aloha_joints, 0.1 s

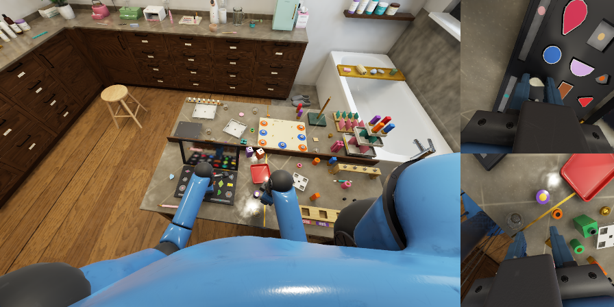R joints 0 -23 135 0 -108 -46, 299 -215 132, 8 0 -100, 72 -69 6, 42. L joints -28 4 92 0 -96 114, 415 36 29, 0 0 -100, 100 -6 0, 27. Torso joints 802. Base. Camera 98 -13 864, 53 -10 -84, -18 -98 0
[-0.488, 0.067, 1.606, 0.006, -1.675, 1.996, 0.28, -0.007, -0.398, 2.363, -0.001, -1.883, -0.806, 0.44, 0.802, 0.000, 0.000, 0.000]

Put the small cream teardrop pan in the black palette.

[-0.487, 0.067, 1.610, 0.004, -1.678, 1.995, 0.24, -0.009, -0.397, 2.363, -0.002, -1.884, -0.805, 0.44, 0.802, 0.000, 0.000, 0.000]
